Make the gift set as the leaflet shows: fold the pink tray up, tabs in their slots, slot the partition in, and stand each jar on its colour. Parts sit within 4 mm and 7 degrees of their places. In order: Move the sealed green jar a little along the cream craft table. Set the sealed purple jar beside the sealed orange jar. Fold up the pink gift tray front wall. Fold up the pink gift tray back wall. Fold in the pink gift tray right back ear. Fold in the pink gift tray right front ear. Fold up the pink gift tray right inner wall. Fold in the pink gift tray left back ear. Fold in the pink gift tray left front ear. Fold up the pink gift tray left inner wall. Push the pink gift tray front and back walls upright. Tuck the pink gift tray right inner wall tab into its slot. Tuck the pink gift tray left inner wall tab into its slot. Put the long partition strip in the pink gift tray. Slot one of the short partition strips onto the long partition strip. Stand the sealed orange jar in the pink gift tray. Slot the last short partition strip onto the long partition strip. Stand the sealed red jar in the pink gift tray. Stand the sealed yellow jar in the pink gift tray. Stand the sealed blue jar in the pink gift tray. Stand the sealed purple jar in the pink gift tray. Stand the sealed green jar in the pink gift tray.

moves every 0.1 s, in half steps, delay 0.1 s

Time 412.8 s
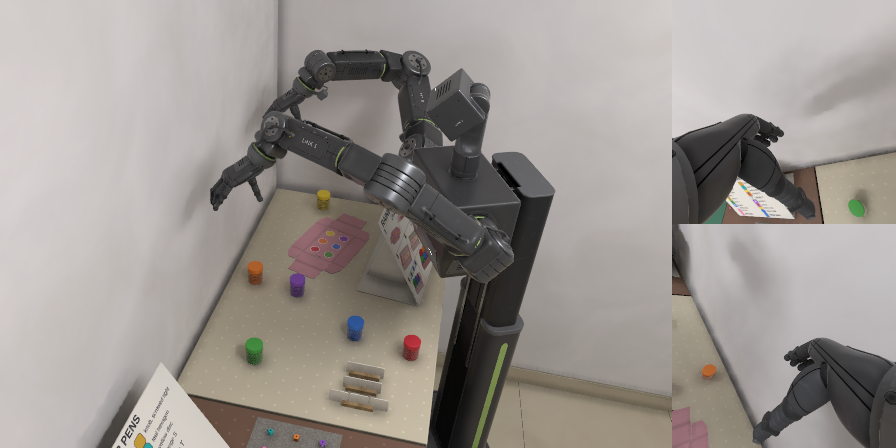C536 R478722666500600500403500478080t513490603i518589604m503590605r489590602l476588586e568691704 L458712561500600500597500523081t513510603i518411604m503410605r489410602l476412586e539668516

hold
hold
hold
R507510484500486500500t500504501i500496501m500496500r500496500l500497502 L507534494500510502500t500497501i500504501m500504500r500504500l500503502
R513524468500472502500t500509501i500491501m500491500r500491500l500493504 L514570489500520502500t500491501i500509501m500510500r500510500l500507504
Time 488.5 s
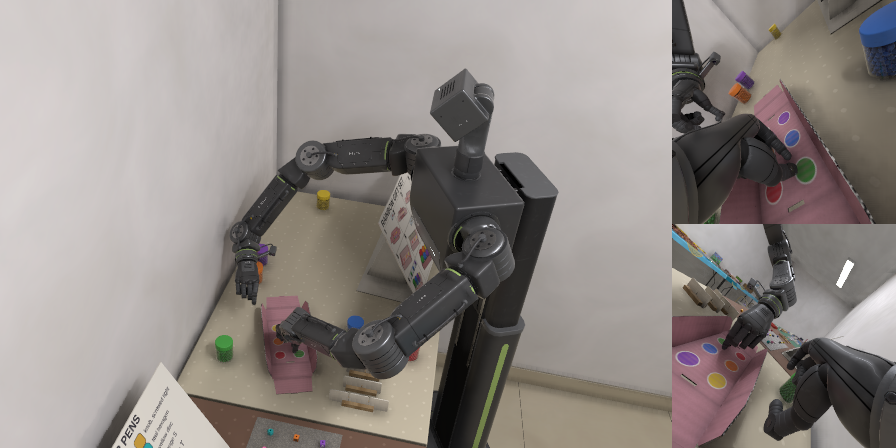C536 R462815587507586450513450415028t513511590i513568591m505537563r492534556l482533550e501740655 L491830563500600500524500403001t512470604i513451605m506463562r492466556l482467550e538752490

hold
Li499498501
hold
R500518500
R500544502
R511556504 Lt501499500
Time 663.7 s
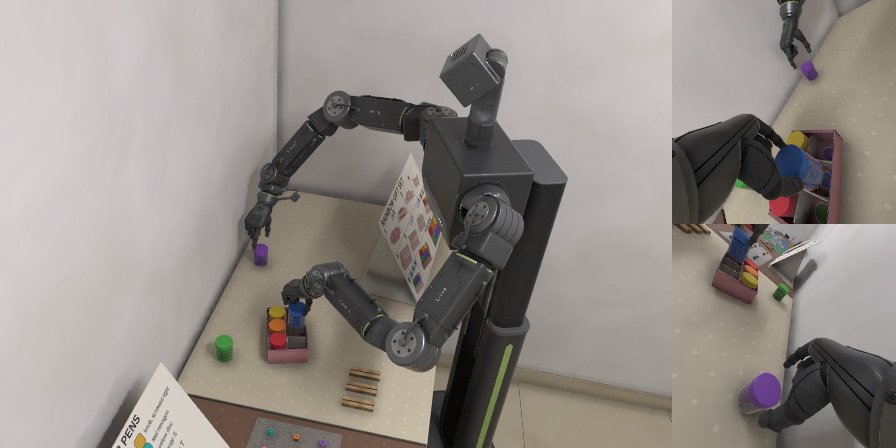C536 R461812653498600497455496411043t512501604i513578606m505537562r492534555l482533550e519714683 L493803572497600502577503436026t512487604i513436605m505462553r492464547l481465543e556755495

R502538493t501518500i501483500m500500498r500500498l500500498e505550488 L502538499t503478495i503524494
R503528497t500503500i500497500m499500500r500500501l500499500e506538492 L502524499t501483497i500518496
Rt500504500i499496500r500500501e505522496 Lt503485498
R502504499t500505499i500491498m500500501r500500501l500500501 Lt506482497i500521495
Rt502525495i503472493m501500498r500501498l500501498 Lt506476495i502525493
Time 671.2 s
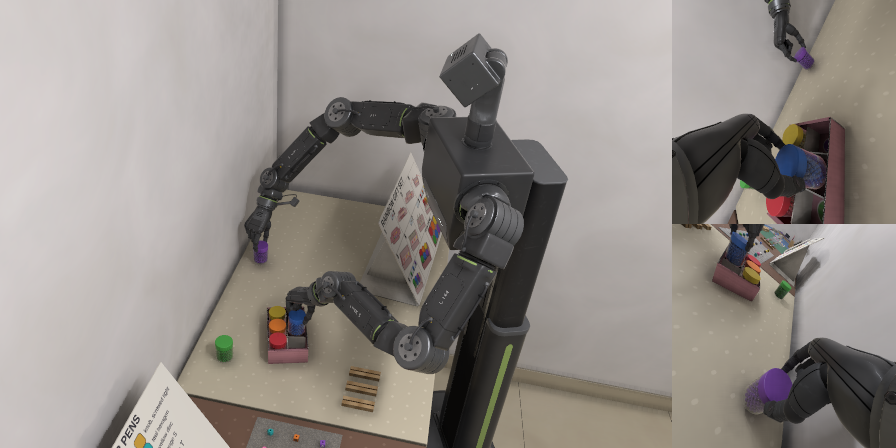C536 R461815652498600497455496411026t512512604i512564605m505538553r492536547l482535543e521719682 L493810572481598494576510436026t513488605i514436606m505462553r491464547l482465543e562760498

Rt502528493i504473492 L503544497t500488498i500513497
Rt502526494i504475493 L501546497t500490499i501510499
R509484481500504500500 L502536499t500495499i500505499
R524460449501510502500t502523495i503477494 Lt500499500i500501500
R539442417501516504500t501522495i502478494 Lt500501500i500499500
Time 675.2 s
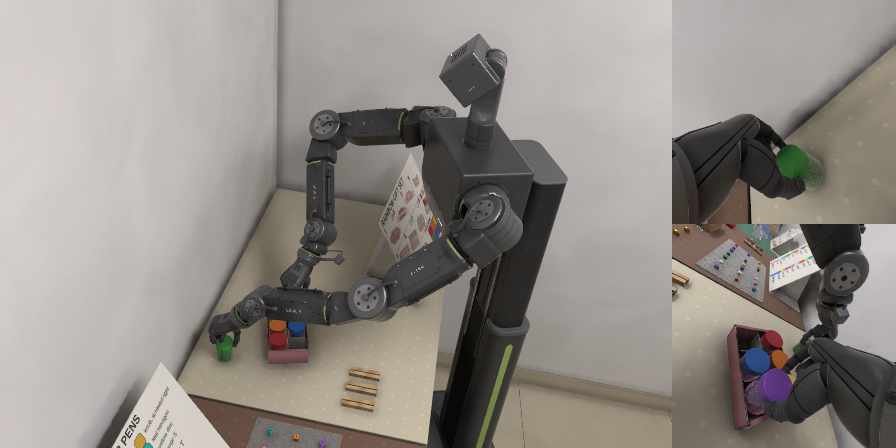C536 R491809584498600497436496423026t512512604i513564606m505538553r492536547l482535543e510720663 L446819554497600500598503481027t513489605i513436605m505463562r492466555l482467549e536749524

Lt502471492i503527492m500500498r500499498l500500499
L502496499t504456483i506542482m500500497r500500497l500500498
Rt503524495i504477494 L504488499t504457482i506543480l501500498
Rt502523495i503478494 L504480499t505455480i507544478m500500497r500500498l501500498
Rt502522496i503479495 L504480499t504458482i506543480r500500498l501500498
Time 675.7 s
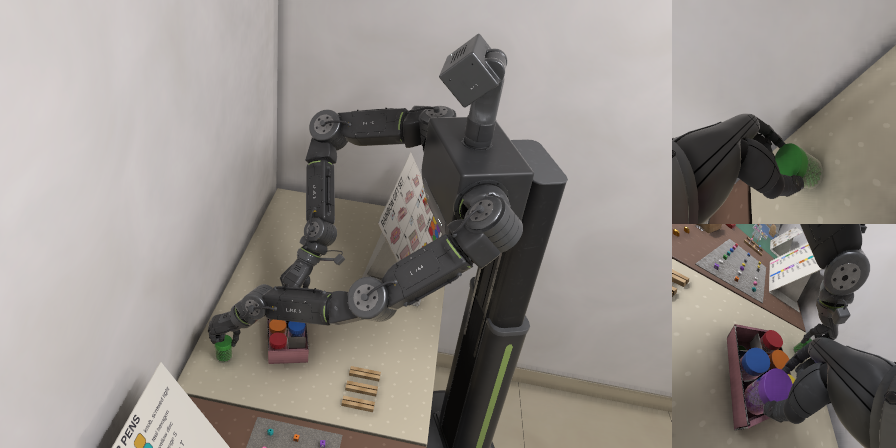C536 R491809584498600497436496423026t512512604i513564605m505538553r492536547l482535543e510720663 L446818554497600500598503481024t513486604i513435605m505463559r492466552l483467547e536749524

Rt502525494i503477494 L504484499t503465487i505539485m500500497r500500498l500500498
Rt502524495 L504490501t502471491i504535489r500500498l500500498
Rt502525494 Lt503475493i503531491m500500498r500500498l500500498
Rt503529492i503472491 Lt502479495i502527494m500500498r500499498
Rt503531491i503471490 Lt502481496i501522495m500500498l500499499
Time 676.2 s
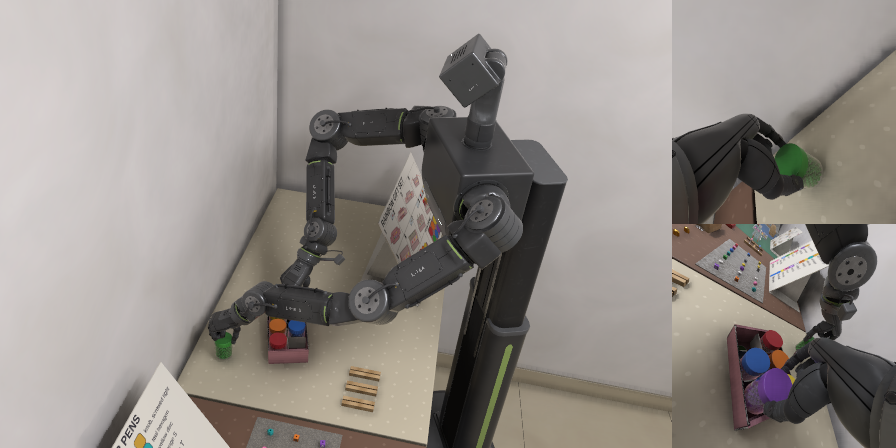C536 R491809584498600497436496423026t512512604i514564606m505538553r492536547l482535543e510720663 L446816554497600500598503481025t512487604i513435605m505463555r492466549l482467544e537749522

Rt503532491i503470490 Lt502483497i501519496m500499498
Ri502469489 Lt502484497i502517497r499499499l500499499
Rt504532490 Lt502480496i503520496
Rt507535489i498466487 Lt502472493i503528492l500499499
R503500501t508534489 Lt503464488i504536486r500499499
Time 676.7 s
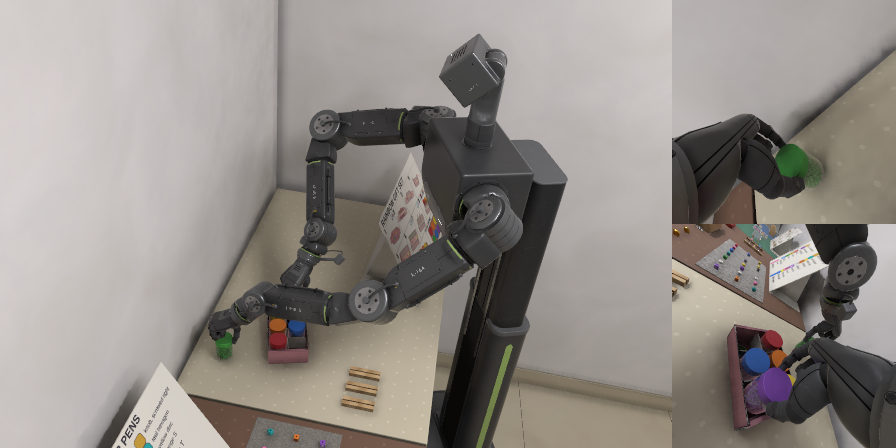C536 R491809584498600497436496423025t510513604i518564606m505538553r492536547l482535543e510720663 L446816554497600500598503481026t513487604i513435605m505462553r491465547l482466543e537749522

Rt508533490i500467488 Lt504461486i506538484
Rt506529492i502472491 Lt503463487i506536486
Rt503525494i501476493 Lt503465488i504535486
Rt502522495i500479494 Lt502468490i504532489
Rt501520496i501481496 Lt502473493i503527492
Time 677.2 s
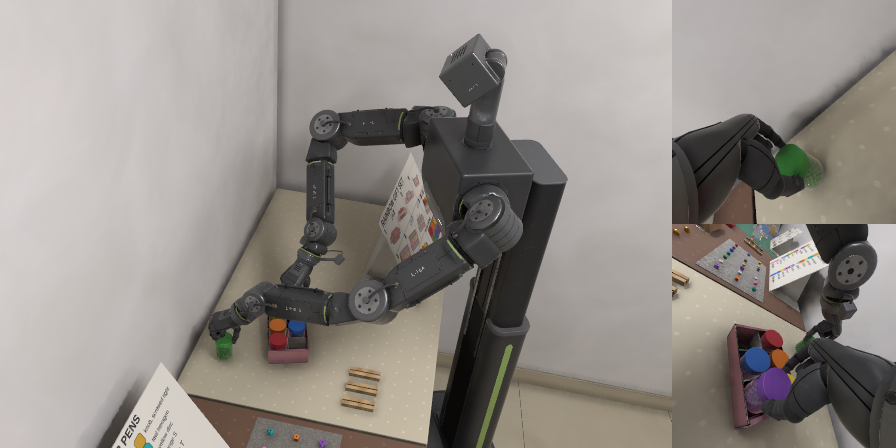C536 R491809584498600497436496423026t515512605i511564605m505538553r492536547l482535543e510720663 L446816554497600500598503481026t513487604i514436605m505462553r492464547l482465543e537749522

Rt500517497i502484497 Lt502478495i501523494
R502510499t499515498i502485498 L517480501500508500500t504481496i499520495
R499530498t499516497i502484497 L543448503500520500500t503482497i501519496
R499544496t500523495i504479495 L575426506500530500500t502483497i502517496
R499546496t501527493i504475493 L604420505502534499500t501478496i502521495e553510387
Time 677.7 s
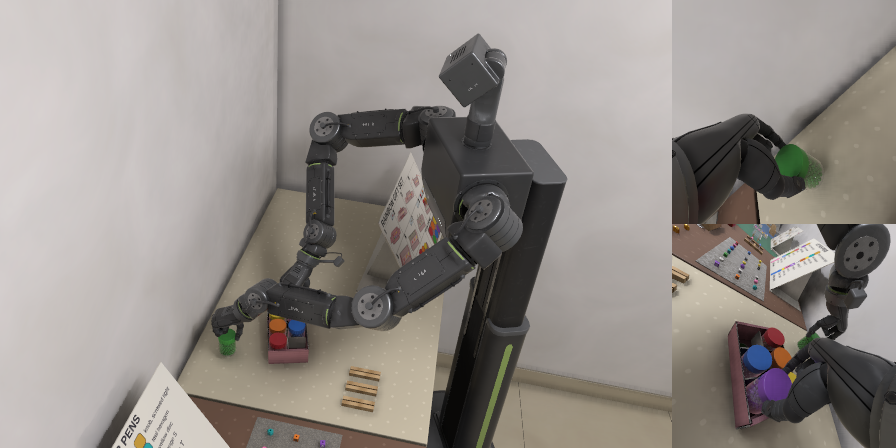C536 R491812584498600497436496423026t515512604i511564605m505538553r492536547l482535543e511721663 L450811555496600500597504475027t514488605i512436605m505462553r492464547l482465543e538750518

R501536496t500514498i502487498 L622430508502534499500t501473494i503526493e557504394
Rt500499500i499500500 L631440510501532497500t503465489i505532488e558500405
R502508499i499501500 L636456513501532497500t503464489i506533488e558500417
Rt500498500i499502500 L638468514501534497500t502465489
R503498501t500498500i500502500 L631492512499534498500t502467490i506531489
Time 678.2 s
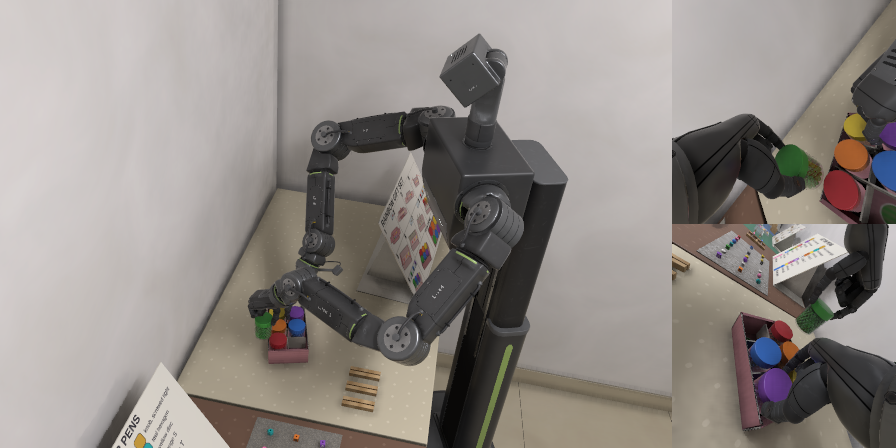C536 R491818584498600497436496423029t515510604i511566606m505538553r492536547l482535543e512727661 L474798557496600501588504453026t514488605i511436605m505462553r492464547l482465543e551752496

Rt500497500i500502500 L616518510499534498500t501470492i505528491
R503486501t500495500i501506500m500499504r500498502l500499503 L588532506501528496500t500475494i504525493
R503472501t499497500i501505500m500500505r500499502 L552526505501518497500t500478495i504522495
R500464500i501503500m500500505r500498506l501499505e490468501 Lt500480496i503519496
R500470500t499500500m500500505r500500504l501499502 Lt500482497i503518497
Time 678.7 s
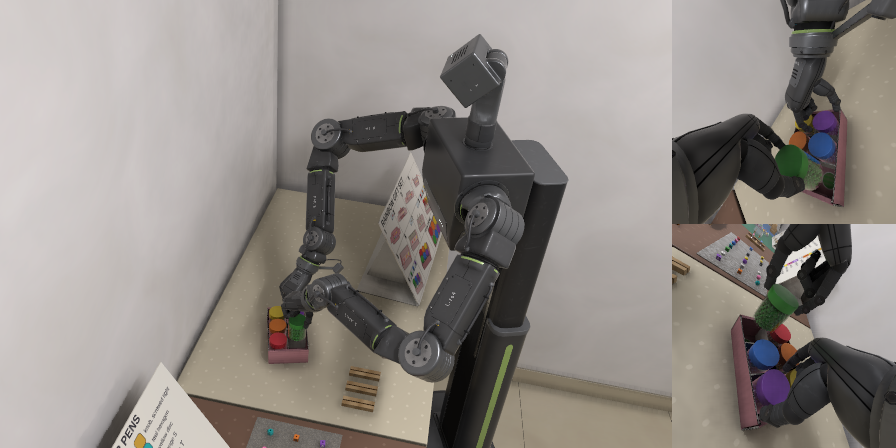C536 R491815584497600497436496423036t514506605i512572606m505537557r492535549l481534545e511726661 L494801559497600502577504437026t513488605i512436605m505462553r492464547l482465543e562753487

Rt499501500m500500504r500500502l500500501 Lt500481497i502520496
Rm500499504r500500502l500500501 Lt502476495i503524494
Rl500500502 Lt502473493i503526492
Rm500500501 Lt503473493
Rr500500502 Lt503471493i503527492
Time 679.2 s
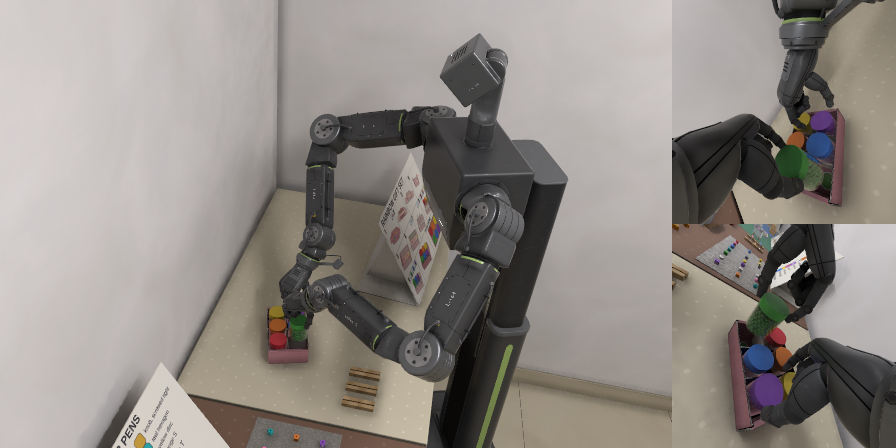C536 R491813584497600497436496423035t513507605i512572606m505536562r492534554l482533548e510722662 L494801559497600502577504436026t512488605i513436605m505462553r492464547l482465543e562752487

Rl500500501 Lt503471492i503528491
Lt503472493i503527492
Lt503474494i504525493
Lt502476495i504523494
L501500502t501479496i503520495
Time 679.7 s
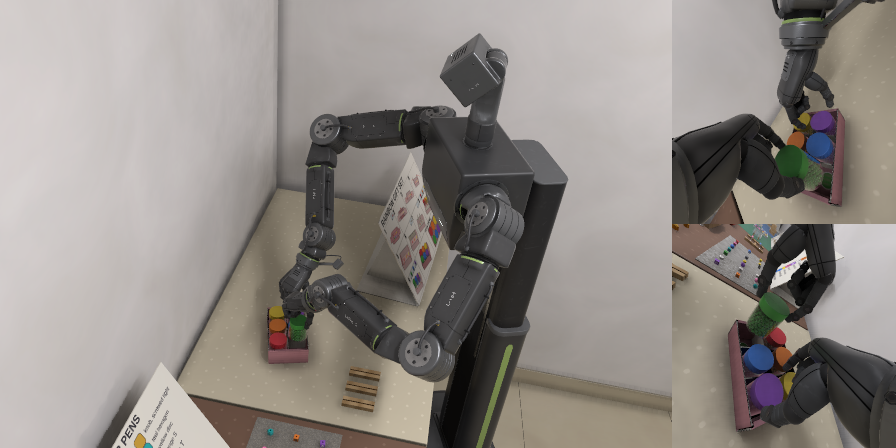C536 R491813584498600497436496423035t513507605i512572606m505537562r492534555l482533550e510722662 L494801559497600502577504436026t512488605i513436605m505462553r492464547l482465543e562752487

hold
Lt502479496
L503498501t502478496
Lt502475494i502523493
Lt503472493i503526492
Lt503470492i504527491
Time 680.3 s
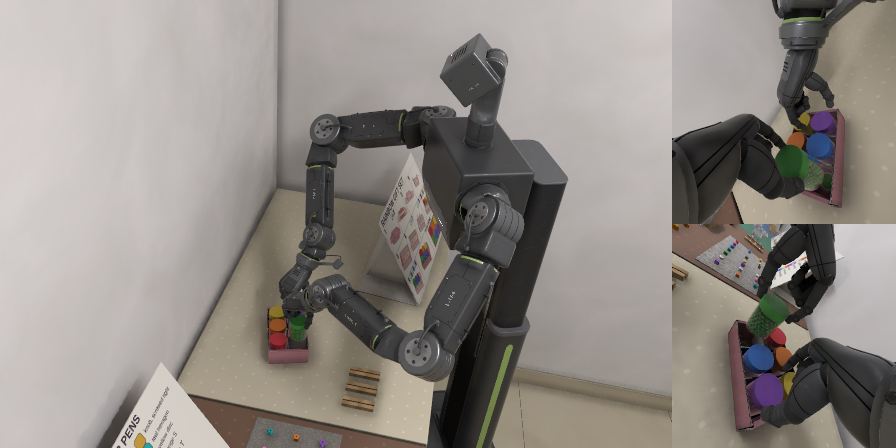C536 R491813584498600497436496423035t513507605i512572606m505537562r492534555l482533550e510722662 L494802559497600502577504436027t512488605i512436605m505462553r492464547l482465543e562752487

L504504499i505528492
L504510499i504528491
L504514499
L502512499
L502510499
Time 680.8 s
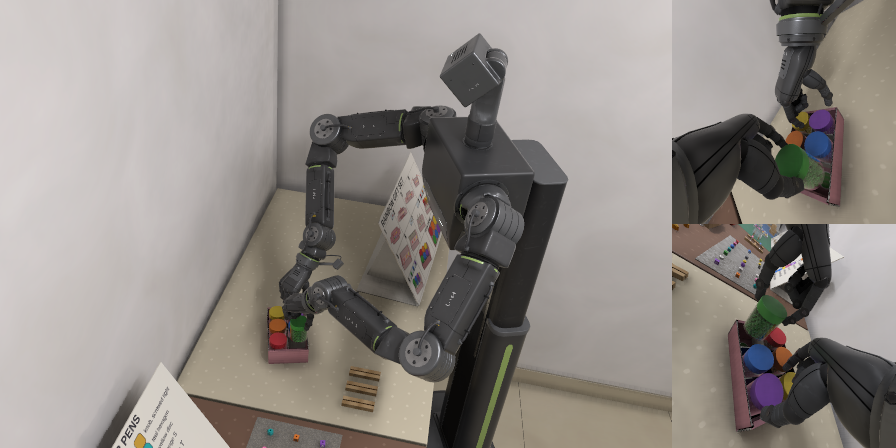C536 R491813584498600497436496423035t513507605i512572606m505537562r492534555l482533550e510722662 L494803559497600502577504436026t512488605i515436606m505462553r492464547l482465543e562753487

L502506499t504472493i501527492
L504504501
Lt504473493i502526492
Lt502476495i503523494
L502498499t501479495i503520495
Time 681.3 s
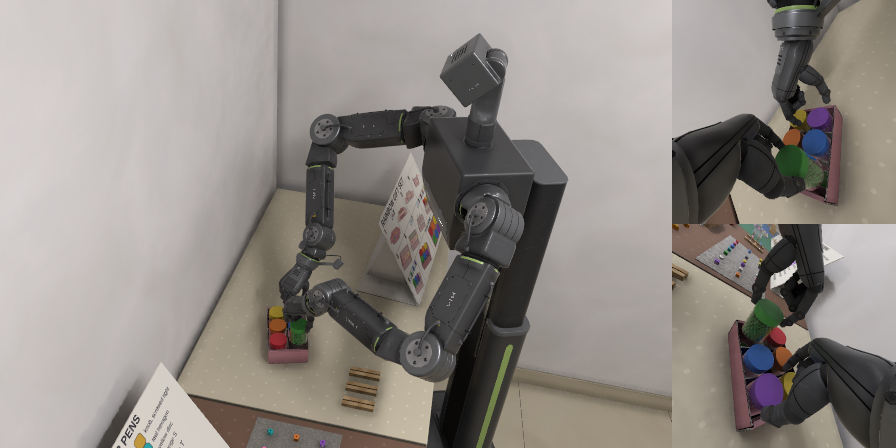C536 R491813584498600497436496423035t513507605i512572606m505537562r492534555l482533550e510722662 L494805559497600502577504436026t514488605i511436605m505462553r492464547l482465543e563753487

Lt500480496i503519496
Lt500481496i503518496
L502502499t500479496i503520496
L502510499t501476495i504522494
L502516499t501473494i504525493
